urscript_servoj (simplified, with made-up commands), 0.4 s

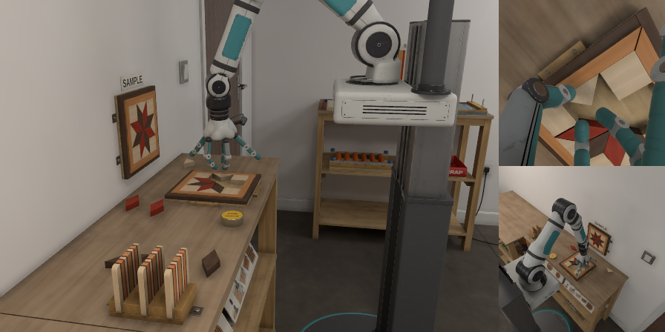R joints -4 40 118 -16 23 -70, 503 7 66, 0 -11 -99, 2 99 -11, 34, tips 0 -25 147, 112 -36 131, 15 20 146, -15 21 147, -109 -35 133. Torso joints 844. Base. Camera 185 1283 465, 17 -94 -30, -98 -18 0
servoj([-0.0746, 0.6941, 2.0660, -0.2759, 0.4016, -1.2177])
rq_move(200)
set_thumb([0.000, -0.025, 0.147])
set_index([0.112, -0.036, 0.131])
set_middle([0.015, 0.020, 0.146])
set_ring([-0.015, 0.021, 0.147])
set_little([-0.109, -0.035, 0.133])
set_torso([0.844])
set_base([0.000, 0.000, 0.0000])

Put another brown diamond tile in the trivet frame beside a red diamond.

servoj([-0.1222, 0.6847, 2.0719, -0.2464, 0.4138, -1.1563])
rq_move(183)
set_thumb([0.000, -0.031, 0.147])
set_index([0.113, -0.037, 0.129])
set_middle([0.017, 0.024, 0.147])
set_ring([-0.018, 0.025, 0.147])
set_little([-0.113, -0.036, 0.129])
